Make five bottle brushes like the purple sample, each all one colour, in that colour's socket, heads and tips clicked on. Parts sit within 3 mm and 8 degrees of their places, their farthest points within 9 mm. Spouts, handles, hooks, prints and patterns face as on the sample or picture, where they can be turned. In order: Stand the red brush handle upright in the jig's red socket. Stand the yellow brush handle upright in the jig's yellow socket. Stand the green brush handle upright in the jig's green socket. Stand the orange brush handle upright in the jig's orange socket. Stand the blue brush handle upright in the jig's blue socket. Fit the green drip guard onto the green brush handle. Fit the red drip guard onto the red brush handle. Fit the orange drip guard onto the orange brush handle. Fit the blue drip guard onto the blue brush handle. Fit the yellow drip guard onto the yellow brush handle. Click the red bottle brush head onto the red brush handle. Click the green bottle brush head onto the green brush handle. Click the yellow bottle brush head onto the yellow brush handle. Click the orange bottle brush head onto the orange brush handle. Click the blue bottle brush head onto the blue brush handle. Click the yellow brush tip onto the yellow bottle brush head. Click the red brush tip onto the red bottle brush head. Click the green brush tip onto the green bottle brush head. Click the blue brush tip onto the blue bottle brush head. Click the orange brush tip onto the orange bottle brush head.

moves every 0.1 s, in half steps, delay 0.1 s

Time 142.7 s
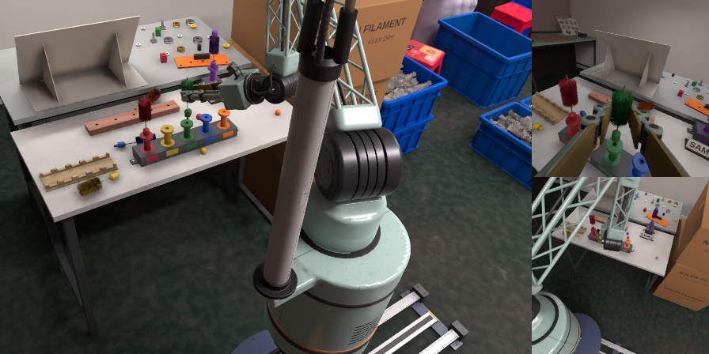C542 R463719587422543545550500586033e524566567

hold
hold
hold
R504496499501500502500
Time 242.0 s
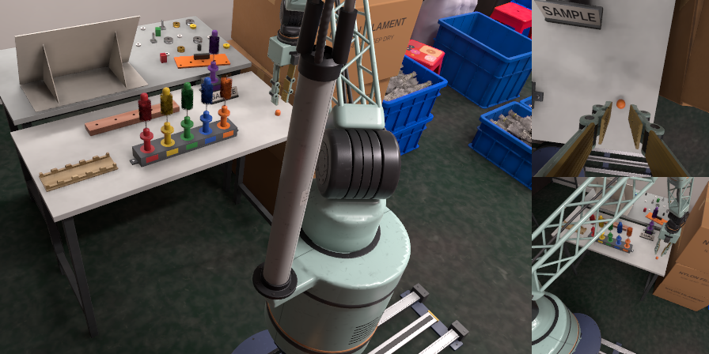C542 R542755649500600500582500557036e548576578

R501526502
R501550502
R501564502
R500562500
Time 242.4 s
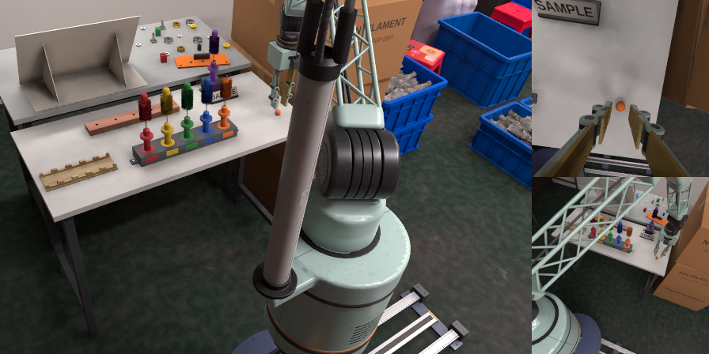C542 R542762649500600499582500557036e548580580

R500542500
R500524500
hold
hold
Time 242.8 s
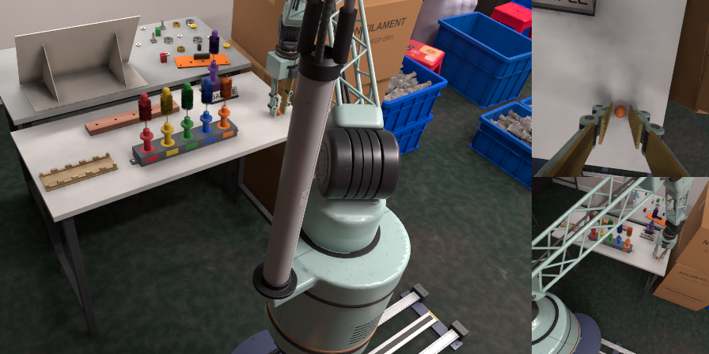C542 R542769649500600500582500557036e548587583

hold
hold
R500500500500500500464
hold
hold
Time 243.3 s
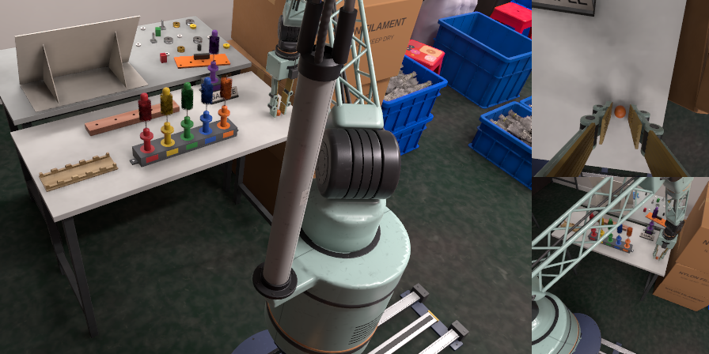C542 R542769650500600500582500557028e548587583

hold
hold
hold
hold
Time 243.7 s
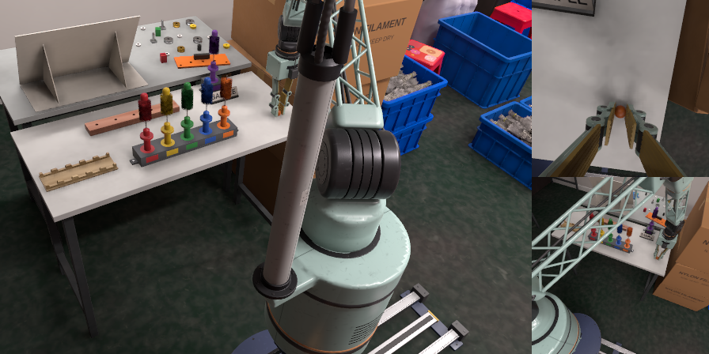C542 R542769650500600500582500557021e548587583

hold
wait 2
R500484500
R497464499
R492438495
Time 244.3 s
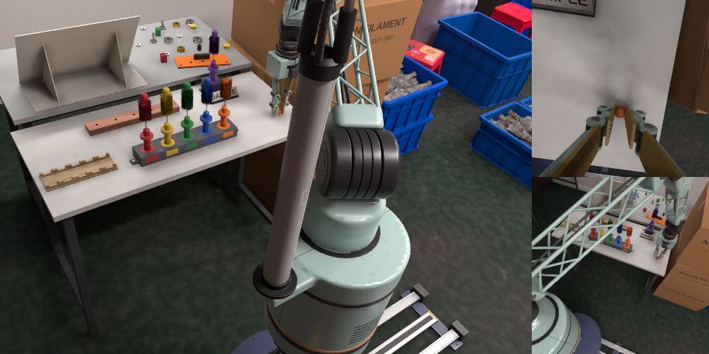C542 R542768650500600500582500557020e548587583

R484426487
R470416477
R456412467
R448414462
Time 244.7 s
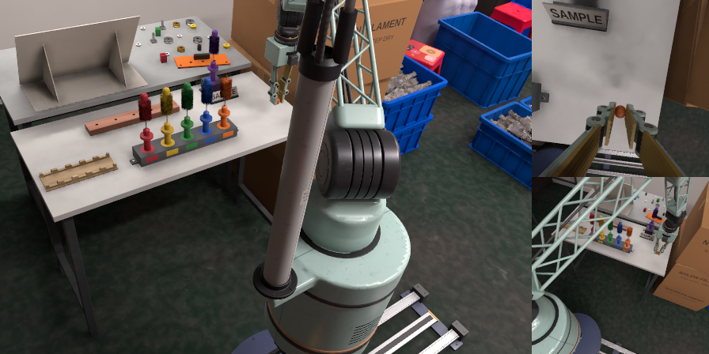C542 R538752646500600501582500557020e546575576

R444416459
R444418457
R444418457
R444418457
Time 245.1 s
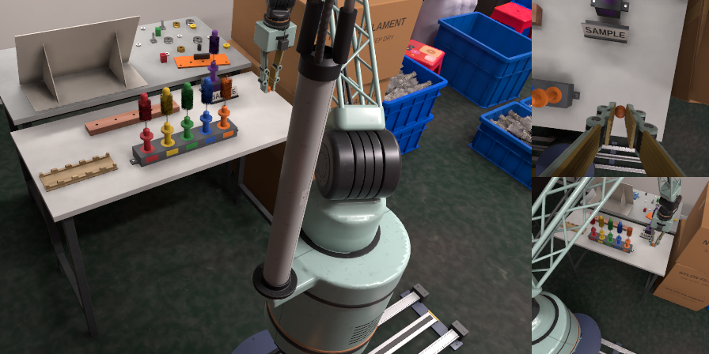C542 R526735638500600502582499557020e539559566

R442418457
R444418457
R444418459
R444418459
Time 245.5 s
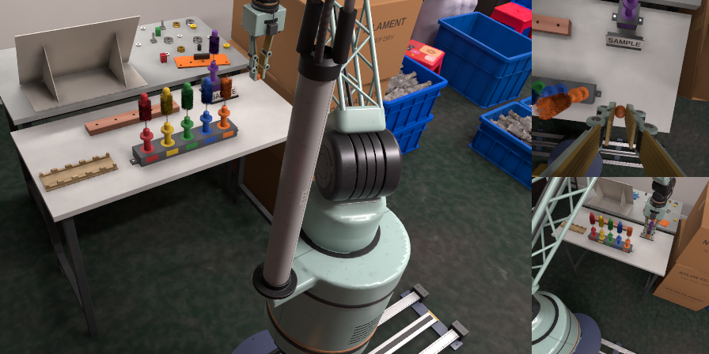C542 R515718629500600502582499557020e533546553

R442420457
R436428453
R432440448
R430464449
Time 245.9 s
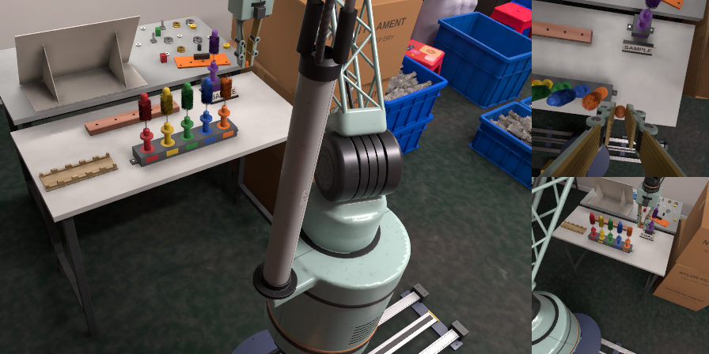C542 R503702620500600501582499557020e528535541

R436488453
R451512465
R468524476
R485522488
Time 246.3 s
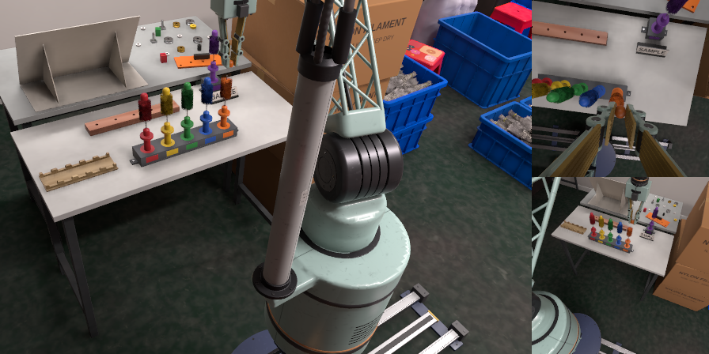C542 R491700611501600501582499557020e522531534

R494516496
R497508499501500502500
hold
hold
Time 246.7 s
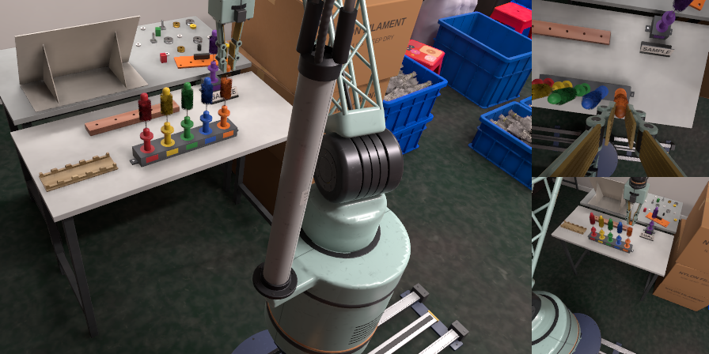C542 R490703610500600500582500557020e520532535

hold
R501510502
R503520501
R501528502
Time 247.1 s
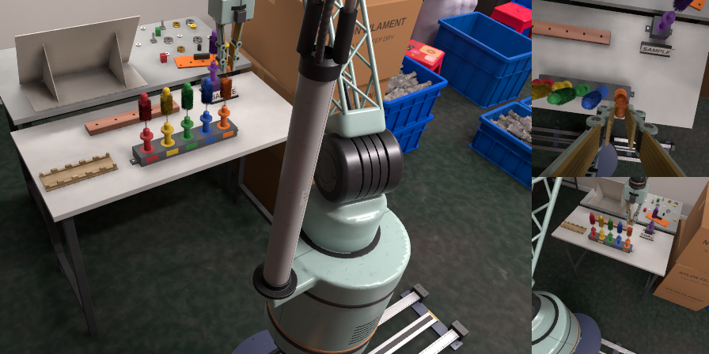C542 R490704610500600500582500557020e520532535

R501526502500500500500
R500520500
R500514500
R499510498
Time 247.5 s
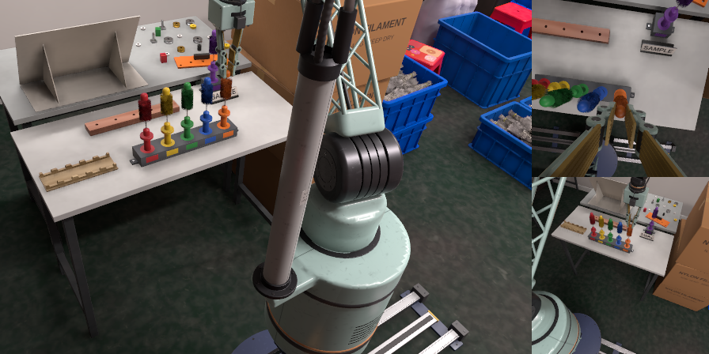C542 R490708610500600500582500557020e519535538

R500510500
hold
hold
R500516500
R500524500
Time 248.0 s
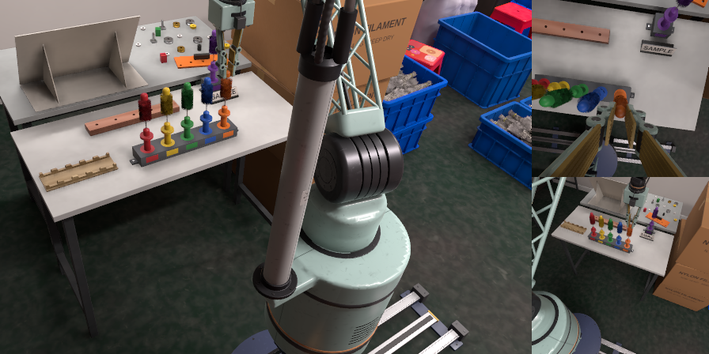C542 R490709610500600501582500557020e519535538

R499530498
R501534497
R501540497
R501546497
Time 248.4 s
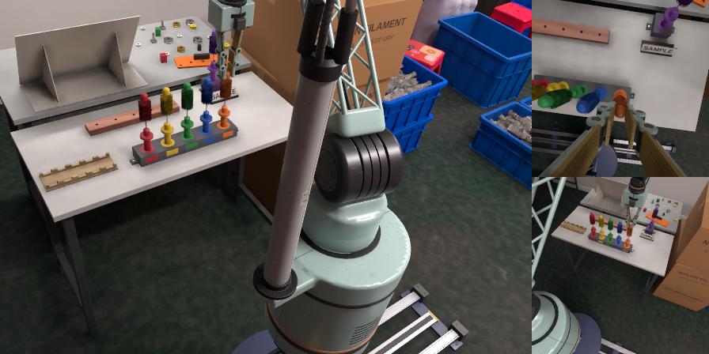C542 R490710611500600501582500557020e519536539

R500544500
R501542497
hold
hold
R501520496
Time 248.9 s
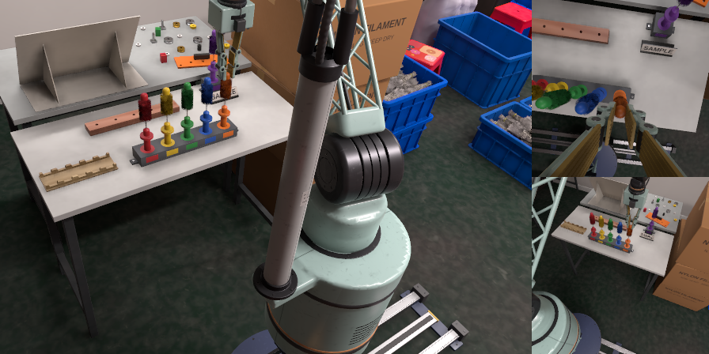C542 R490711611499600501582500557020e519536539

R501502496
R501494497
R500490500
hold
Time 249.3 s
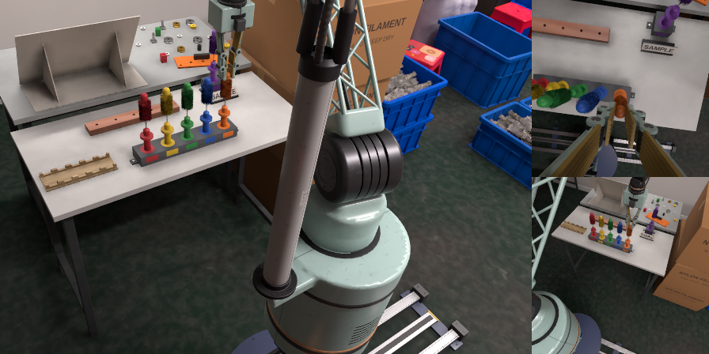C542 R490710610500600500582500557020e519536539

hold
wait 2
R500504500
R500508500
R500508500
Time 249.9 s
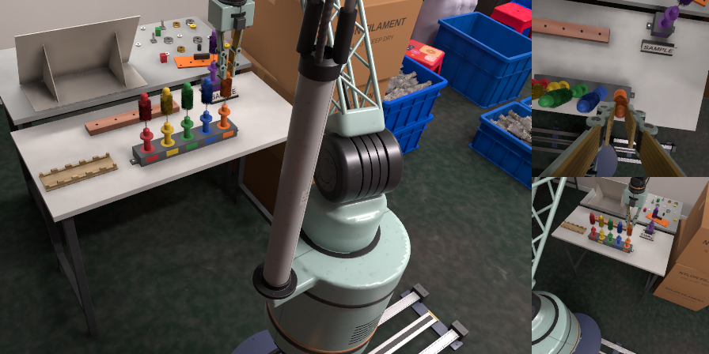C542 R490709610500600500582500557020e519536538

hold
hold
R500500500500500500513
hold
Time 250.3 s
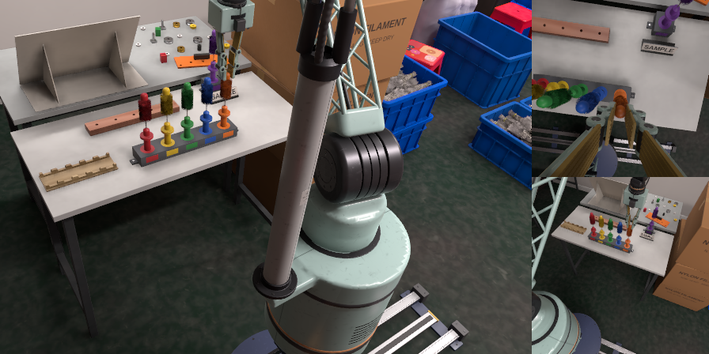C542 R490710610500600500582500557020e519536539

hold
hold
hold
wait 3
R500486500500500500540
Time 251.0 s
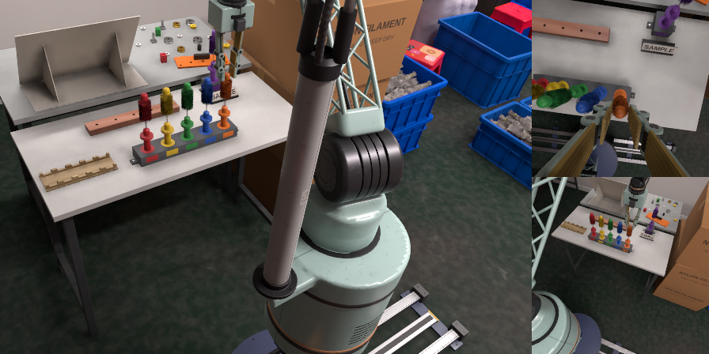C542 R490710610500600500582500557033e519536539

R500470500500500500540
R504448494500500500540
R509436488500500500540
R514424480500500500531
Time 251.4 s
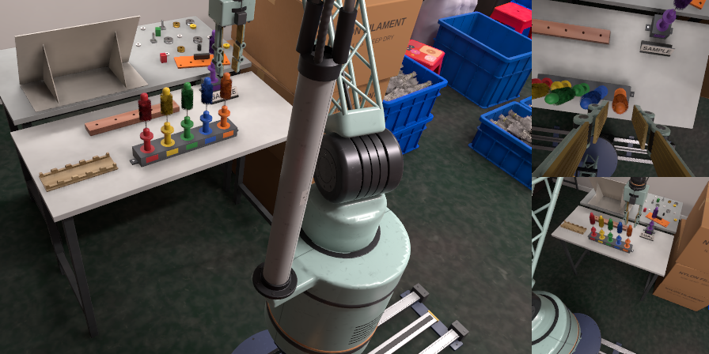C542 R490703610500600501582500557056e520533536

R518420474
R518426472
R516436475
R512452481
